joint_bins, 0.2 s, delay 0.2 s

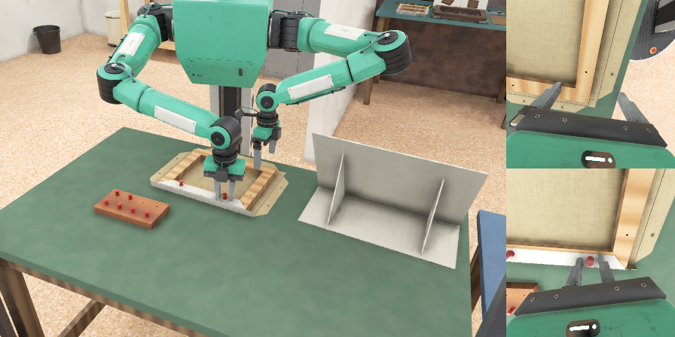R joints 80 2 -96 73 -98 81 -105, 594 100 35, 0 -1 -100, 4 100 -1, 28. L joints 100 47 -125 135 -108 66 -17, 389 195 53, 4 0 -100, -95 30 -3, 110. Torso joints 640. Base. Camera 1605 290 784, -84 -9 -54, -13 99 3

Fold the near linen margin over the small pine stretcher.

129 128 129 129 129 129 128 74 128 128 128 128 128 128 128 255 128 128 128 128
